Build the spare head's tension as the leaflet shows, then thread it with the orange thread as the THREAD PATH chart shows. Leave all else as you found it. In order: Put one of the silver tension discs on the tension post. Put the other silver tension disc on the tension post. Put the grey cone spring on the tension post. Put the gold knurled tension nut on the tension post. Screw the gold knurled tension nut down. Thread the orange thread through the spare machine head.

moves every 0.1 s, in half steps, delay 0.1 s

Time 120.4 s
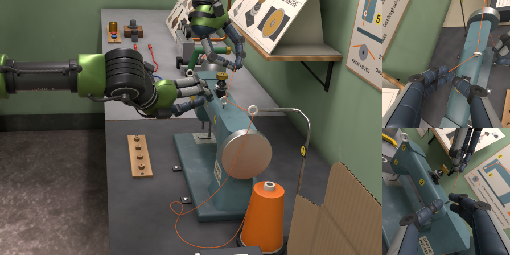C526 R510604487580517557541415467010t500486646i512513647m488513647e388569431 L530592512556574462417544465000t500506645i512495647m488495646e427547539

R482504531481498476500 L498548545
R482504531481498476500 L494548533
R482504531481498476500 L491542527
R483502526483498480500 L490530519
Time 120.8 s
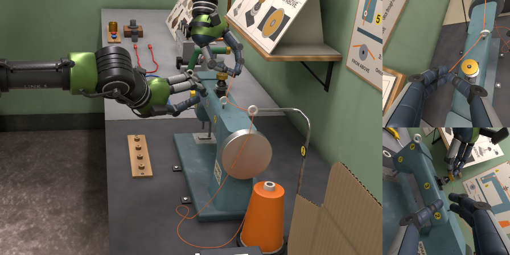C526 R507605493582511557529407477010t500486646i512513647m488513647e385569430 L530600519557572460418547467000t500506645i512495647m488495646e427547542

R486502520486498484500 L492520513
R492500513491498489500 L493510509
R495500507 L495506505
hold
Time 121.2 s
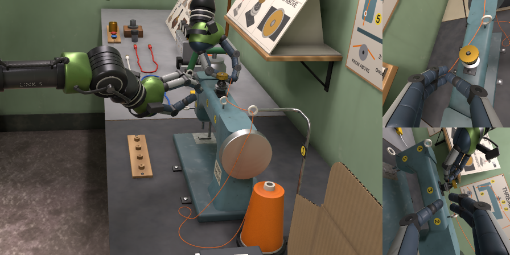C526 R506605496582508557520403485010t500486646i512513647m488513647e384569430 L529604522557572460418547467000t500506645i512495647m488495646e426547543

R496500500500500498500
hold
hold
R498498500
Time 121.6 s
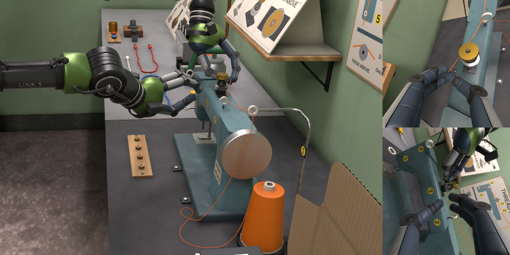C526 R505605496582508557519403486010t500486646i512513647m488513647e384569430 L529604522557572460418547467000t500506645i512495647m488495646e426547543

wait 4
R500498498 L498498498
L498498496
hold
hold
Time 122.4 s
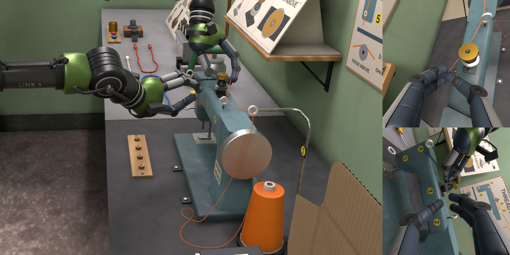C526 R506605496582508557519403486010t500486646i512513647m488513647e384569430 L529604522557572460418546467000t500506645i512495647m488495646e426547543

hold
R499496520506494501500 L490498503
R501494540514486500500 L481498508
R503492554518480500500 L473500513
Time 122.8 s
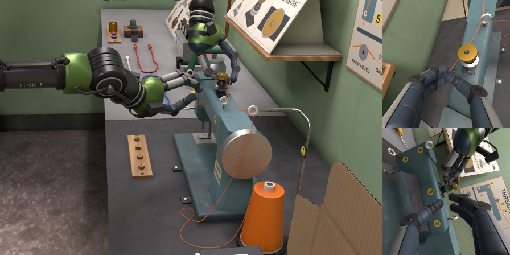C526 R506605499580506560520404483010t500486646i512513647m488513647e386569430 L528604522556572460418546467000t500506645i512495647m488495646e425548543

R505492558520478500500 L469498514
R507490558520478501500 L466498514
R509490557522480501500 L466496514500498500500
R513490555522480501500 L464492519500486500500
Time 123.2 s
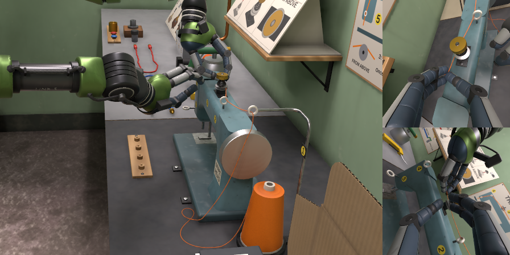C526 R507603509572499569523406474010t500486646i512513647m488513647e393569433 L523604525557572461418546467000t500506645i512495647m488495646e419552544

R518490550520480501500 L462484521500474502500
R524490543518482500500 L461478523500464504500
R527490537514486500500 L461474525502458504500
R524492531508490501500 L463474525502454504500
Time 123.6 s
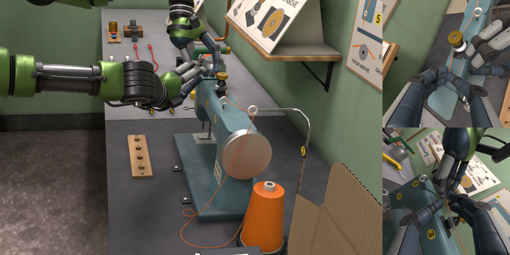C526 R511602518564490576527410466010t500486646i512513647m488513647e402567437 L517601529562574472424545453000t500506645i512495647m488495646e410558543

R521492526 L465474525502454504500
R517494522 L470476520502460502500
R517494520 L476482517502468502500
R514494516500500500500 L483488510500480502500
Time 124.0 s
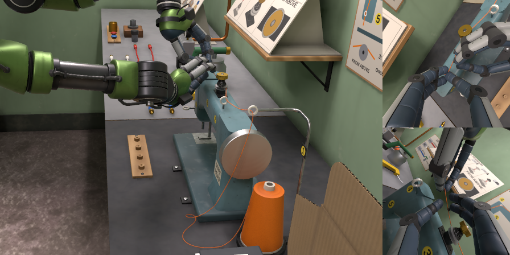C526 R514601522563490577528410465010t500486646i512513647m488513647e408566440 L512597533565575489437545436000t500506645i512495647m488495646e401562542

R510494513 L491492507500488500500
R505496509 L494496503500494500500
hold
R500498502
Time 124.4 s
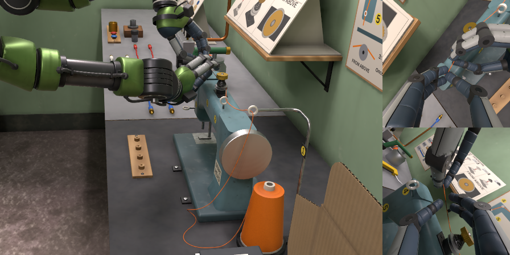C526 R516600524563489577528411465010t500486646i512513647m488513647e410565441 L511597534565575493441545433000t500506645i512495647m488495646e400563542

hold
hold
hold
hold
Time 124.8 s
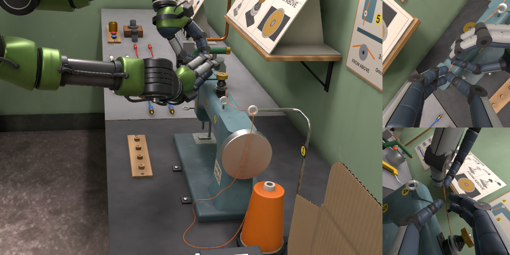C526 R516600524563490577528410465010t500486646i512513647m488513647e410565441 L511597534565575493441545433000t500506645i512495647m488495646e400563542

hold
hold
hold
hold
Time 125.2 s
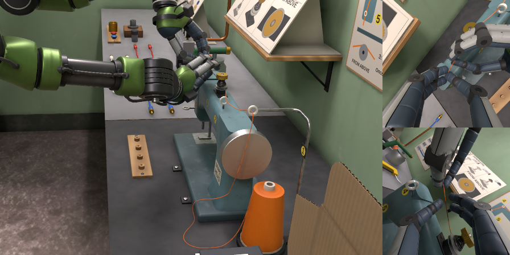C526 R516600524563490577528410465010t500486646i512513647m488513647e410565441 L511597534565575493441545433000t500506645i512495647m488495646e400563542

hold
Rt500502500i500498500m500498500 L500498498
Rt500505500i500495500m500494500
Rt500505500i500495500
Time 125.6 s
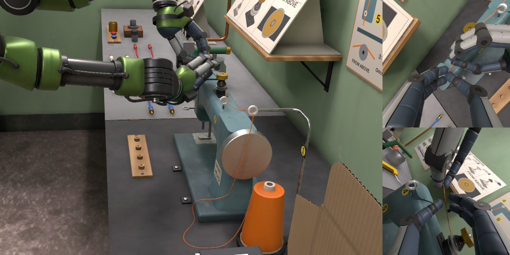C526 R516600524563490577528410465006t500488646i512511647m488511647e410565441 L511597534565575493441545433000t500506645i512495647m488495646e400563542

Rt500505500i500495500m500494500 L498500498
Rt500501499i500499499m500498499
Rt500503499i500498499m500497499
Ri500498499
hold
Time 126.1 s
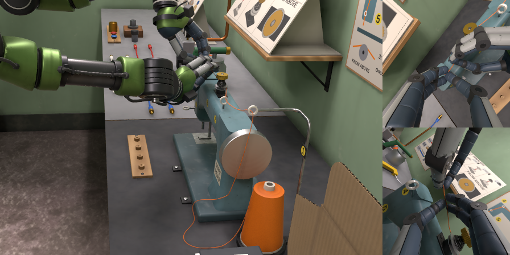C526 R516600524563490577528410465000t500493645i512506646m488505646e410565441 L511597534565575493441545433000t500506645i512495647m488495646e400563542

hold
hold
Lt500499499i500501499m500500499
Lt500503500i500497500m500497500
Lt500507500i500493500m500493501
Lt500508500i500492500m500493501
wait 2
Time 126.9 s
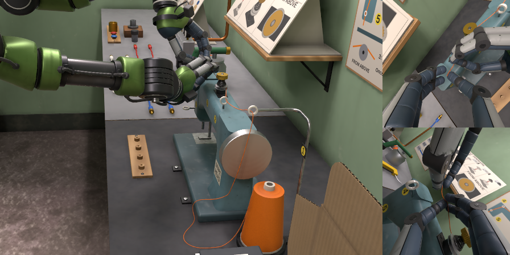C526 R516600524563490577528410465000t500493645i512506646m488505646e410565441 L511597534565575493441545433007t500513645i512489646m488489647e400563542

hold
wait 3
R492500497504502503500 L494494503
R479502491511508509500 L485488510
R466504486518512514500 L477486523498504496500
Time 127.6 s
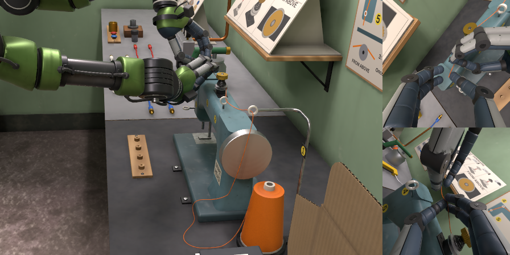C526 R516601524563489577529411464000t500493645i512506646m488505646e409565441 L511596534565575493441545433010t500514645i512487646m488487647e399563542

R460504483522514517500 L470494538495510491500
R460504483525516519500 L467508544492518483500
R462508485525516521500 L465522543489524477500
R468514490527516521500 L467532530487528475500
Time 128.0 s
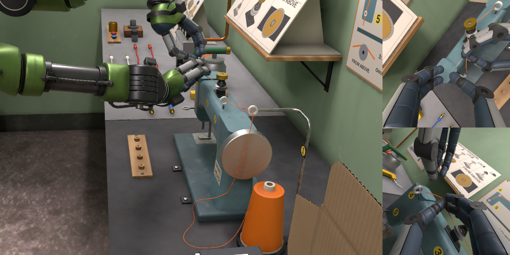C526 R510601521571487569534420450000t500493645i512506646m488505646e401568438 L506596540569571486439546435010t500514645i512487647m488487647e393565544

R477518495527516521500 L470540518487528475500
R486522498525516519500 L476542505489526477500
R492518501520514516500 L485540494490522481500
R494516501516510512500 L491532489492516487500
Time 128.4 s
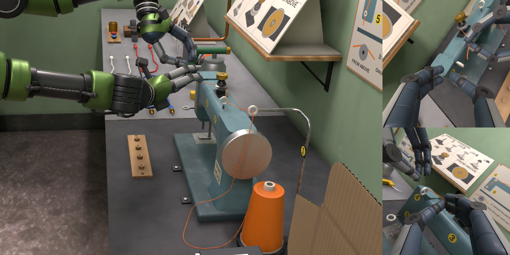C526 R507605520579487560538433436000t500493645i512506646m488505646e398568437 L502603543575559469436551442010t500514645i512487647m488487647e388566545

L495520491495510493500
R498504498504504503500 L495512495
R498500500 L498504496
L498502496500502500500
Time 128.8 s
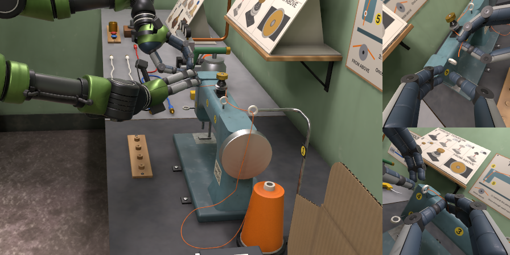C526 R506607520582487556538438431000t500493645i512506646m488505646e398568438 L501606541575554463435552444010t500514645i512487647m488487647e388567546

hold
hold
hold
hold
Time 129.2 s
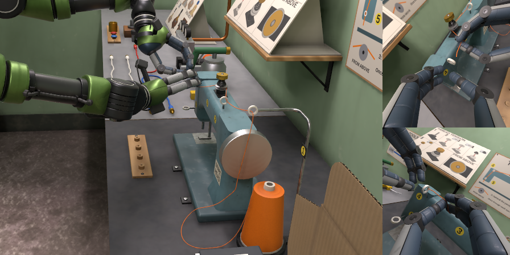C526 R506607520582487556538439431000t500493645i512506646m488505646e398568438 L501607541575554462435552445010t500514645i512487647m488487647e388566546

R504502503496506499500 L500498498500498502500
R509508511492512499500 L500498496500496504500
R506508515492512499500 L501500494501494508500
R498506518 L501500492501494508500
R490502519 L501500492501494508500
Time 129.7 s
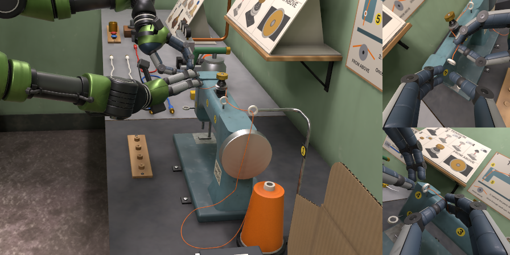C526 R508608522585489552534436431000t500493645i512506646m488505646e399568439 L501607541574557464434550443010t500514645i512487647m488487647e389566545

R488502520 L499500492501494508500
R488500520 L499500492501494508500
R490500517 L499500492501494508500
R492500515 L499500494501496506500
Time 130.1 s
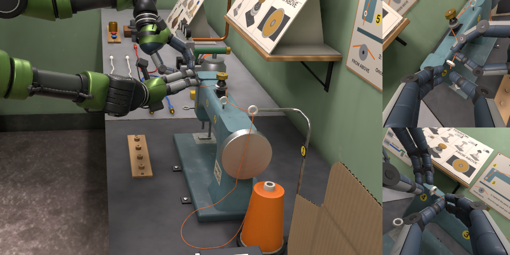C526 R506608526585489551533436431000t500493645i512506646m488505646e400568440 L502607540573560467434547441010t500514645i512487647m488487647e389566545

R494500513 L500500496501496506500
R495498509
R497498504
hold
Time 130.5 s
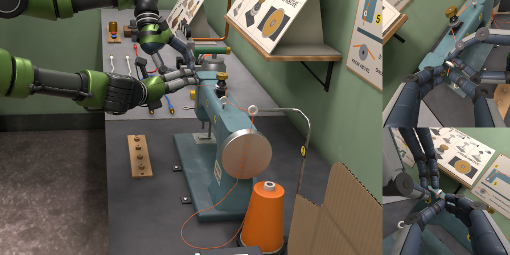C526 R505609528585489552533436431000t500493645i512506646m488505646e400567441 L502608539571563469434545440010t500514645i512487647m488487647e390566545

L498498498
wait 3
Lt500496500i500505500m500505500
L498498498
Lt500496500i500505500m500506500
